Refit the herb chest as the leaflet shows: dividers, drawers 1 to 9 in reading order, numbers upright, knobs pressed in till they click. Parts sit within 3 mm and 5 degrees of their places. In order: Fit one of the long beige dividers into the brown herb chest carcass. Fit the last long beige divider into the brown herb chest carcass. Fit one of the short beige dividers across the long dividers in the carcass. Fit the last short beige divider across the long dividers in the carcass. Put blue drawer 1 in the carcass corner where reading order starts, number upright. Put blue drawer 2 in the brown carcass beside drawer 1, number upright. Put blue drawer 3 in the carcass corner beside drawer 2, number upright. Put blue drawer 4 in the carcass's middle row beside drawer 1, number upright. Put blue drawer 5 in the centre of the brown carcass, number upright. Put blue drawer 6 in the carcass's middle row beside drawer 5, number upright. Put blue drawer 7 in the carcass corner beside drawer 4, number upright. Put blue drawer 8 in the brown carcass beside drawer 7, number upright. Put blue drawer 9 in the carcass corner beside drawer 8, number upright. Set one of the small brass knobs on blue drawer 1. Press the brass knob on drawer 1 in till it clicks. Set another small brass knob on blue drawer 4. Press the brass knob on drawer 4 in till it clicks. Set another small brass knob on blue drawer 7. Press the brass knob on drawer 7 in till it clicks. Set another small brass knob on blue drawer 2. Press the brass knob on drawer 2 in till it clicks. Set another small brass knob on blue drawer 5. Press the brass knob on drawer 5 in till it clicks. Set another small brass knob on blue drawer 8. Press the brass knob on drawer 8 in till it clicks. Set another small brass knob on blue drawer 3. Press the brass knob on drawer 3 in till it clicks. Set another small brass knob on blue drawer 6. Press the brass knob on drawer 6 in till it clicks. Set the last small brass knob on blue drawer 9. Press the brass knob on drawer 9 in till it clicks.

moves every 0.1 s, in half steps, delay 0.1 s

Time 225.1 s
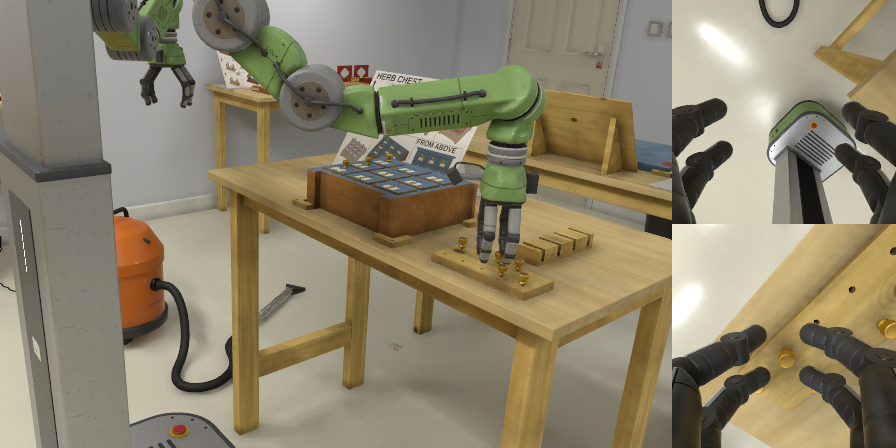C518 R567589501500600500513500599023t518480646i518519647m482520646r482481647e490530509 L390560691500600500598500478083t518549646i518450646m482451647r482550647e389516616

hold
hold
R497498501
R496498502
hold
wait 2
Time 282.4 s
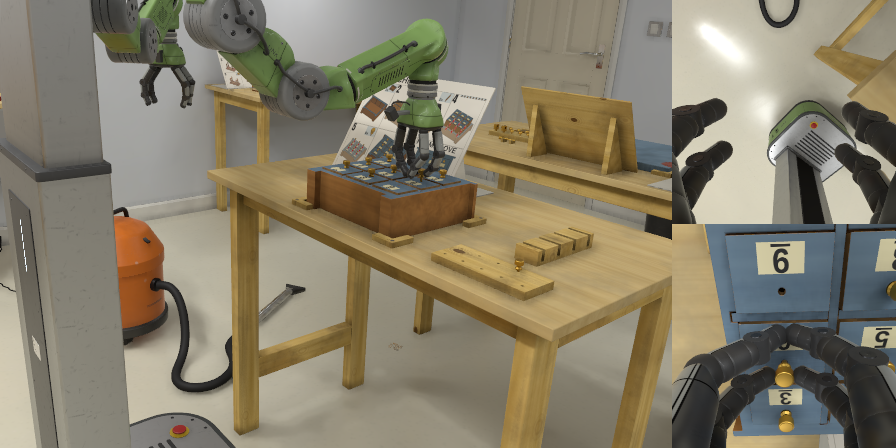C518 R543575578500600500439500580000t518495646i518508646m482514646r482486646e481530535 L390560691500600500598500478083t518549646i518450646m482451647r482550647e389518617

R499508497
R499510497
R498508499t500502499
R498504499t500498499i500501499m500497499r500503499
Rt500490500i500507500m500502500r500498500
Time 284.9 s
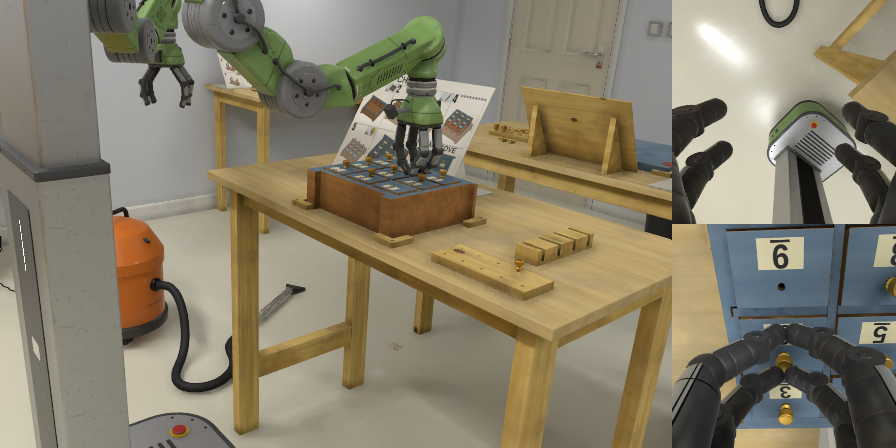C518 R543573578502600501439501580000t518495647i518508647m482507647r482492647e481530535 L389560691501600500598499478083t518549646i518450646m482451647r482550647e389518617

R498516496t500504498m500493498
R498506496
R499494497t500499500i500499499m500498499r500503499
R498486496t500491500i500506500m500506500r500495500
R498480496t500486500i500511500m500512500r500488500
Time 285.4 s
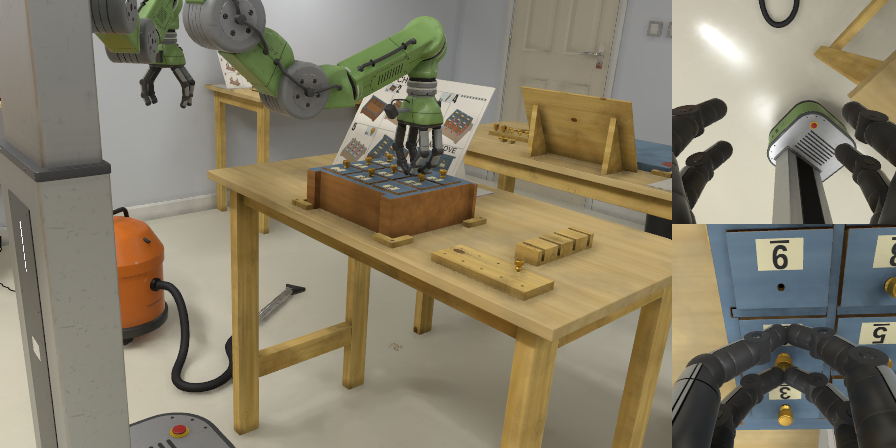C518 R543573578501600500439501580000t518495646i518508646m482506646r482493646e481530535 L390561692500600500598500478083t518549646i518450646m482451647r482550647e389518617

R496482495t500487500m500512500r500488500
R498488496
hold
hold
hold
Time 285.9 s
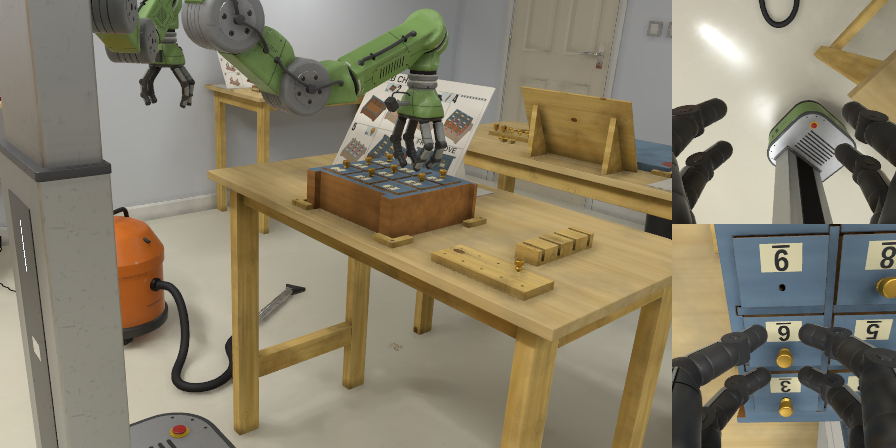C518 R543570578501600500439501580022t518481646i518519646m482519646r482481646e482529536 L390560691500600500598500478083t518549646i518450646m482451647r482550647e389518617

hold
hold
hold
R498498496
hold
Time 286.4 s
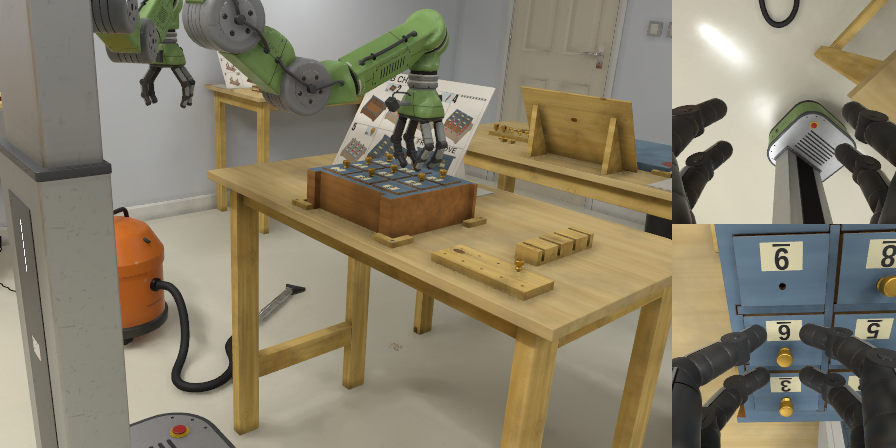C518 R543570578500600500439501580023t518480646i518519646m482519646r482481646e482529536 L390560691500600500598500478083t518549646i518450646m482451647r482550647e389518617

hold
hold
R504502486
R512504472
R523506448
R533510426
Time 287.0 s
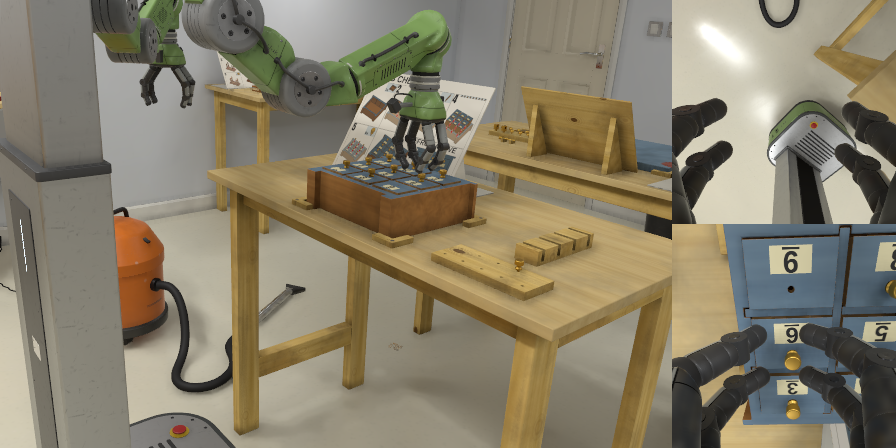C518 R544571576500600500439501580023t518480646i518519646m482519646r482481646e482529535 L390560692500600500598500478083t518549646i518450646m482451647r482550647e389518617

R539512408
R543514399
R544516397500500500500
R544516397
R544514397
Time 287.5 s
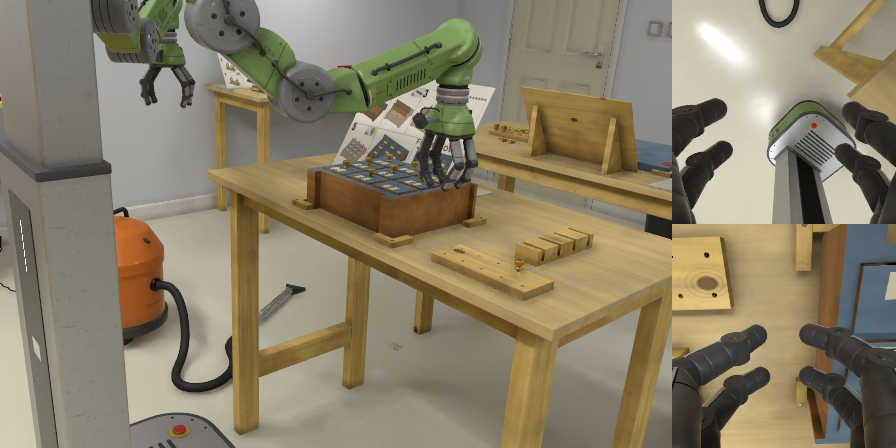C518 R555574552500600500439500579023t518480646i518519646m482519646r482481646e485530526 L390560691500600500598500478083t518549646i518450646m482451647r482550647e389518617

R543514399
R545514400
R543516399
R544514397
R544516402
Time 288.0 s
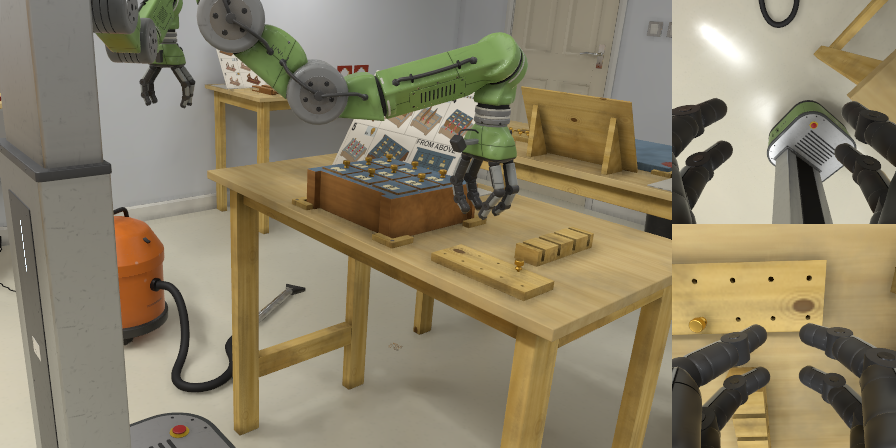C518 R567579525500600501439499580023t518480646i518519646m482519646r482481646e492528517 L390560691500600500598500478083t518549646i518450646m482451647r482550647e389518617

R537526414
R528538432
R515538462
R504530486
R498516499
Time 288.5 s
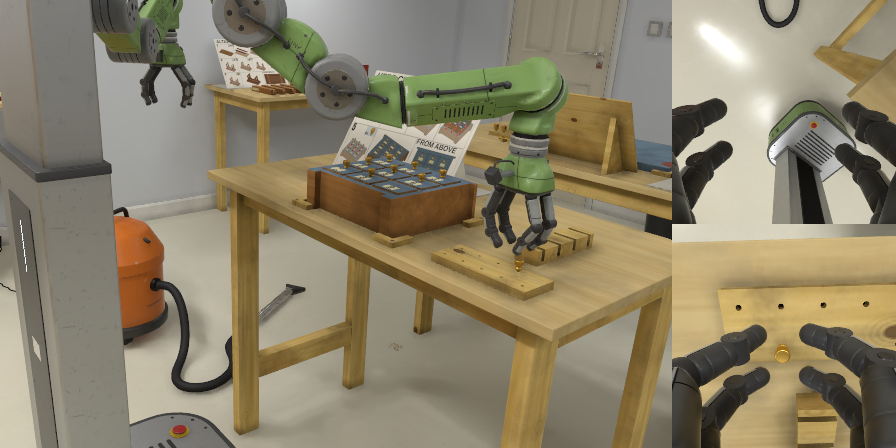C518 R576587505499600501439499579023t518480646i518519646m482519646r482480646e499525510 L390560691500600500598500478083t518549646i518450646m482451647r482550647e389518617

hold
hold
R497500501500500500500
hold
hold
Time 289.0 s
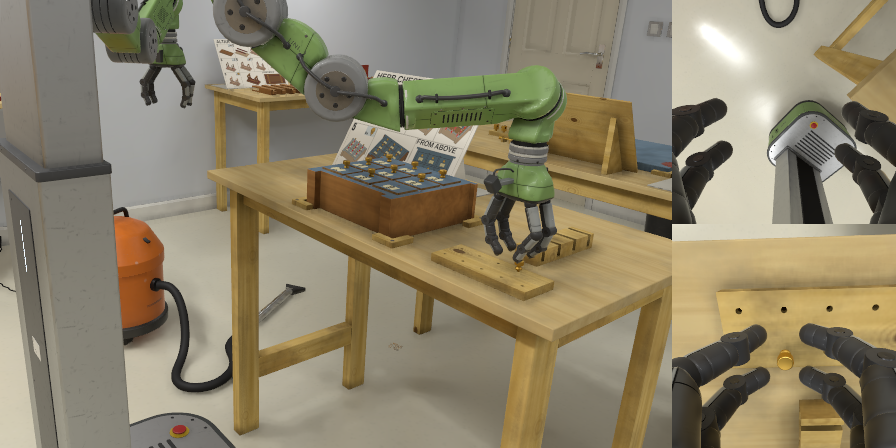C518 R576589505500600500439500579023t518480646i518519646m482519646r482480646e499526510 L390560691500600500598500478083t518549646i518450646m482451647r482550647e389518617

R500504500
R499512502
R498518503
R499520502
R498518499
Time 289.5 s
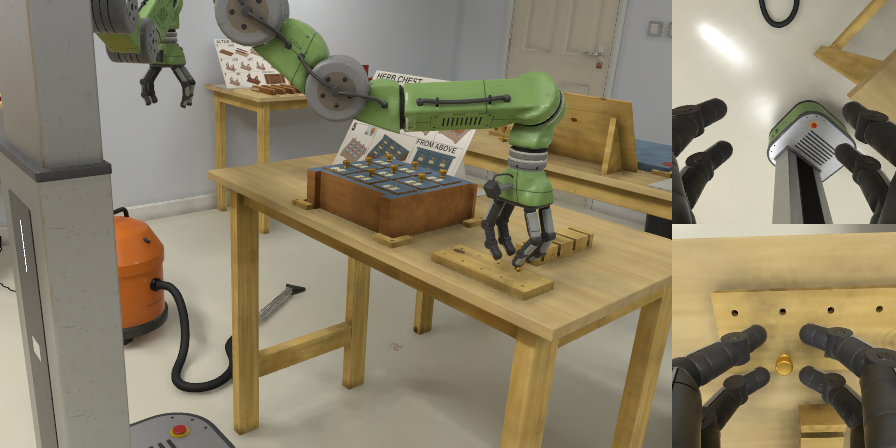C518 R576592505500600500439500579023t518480646i518519646m482519646r482480646e499526510 L390560691500600500598500478083t518549646i518450646m482451647r482550647e389518617

R498514499
R498508499
hold
hold
Rt500503500i500498500m500498500r500502500
Rt500505500i500496500m500496500r500504500
